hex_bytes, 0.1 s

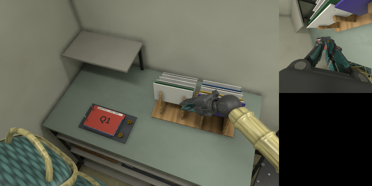R 123 897 571, -59 64 49, 31 74 -60, 12. Base. Camera 1213, -9 80 59, 99 11 0

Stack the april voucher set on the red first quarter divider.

88E70E84D7308D0865E48800800800
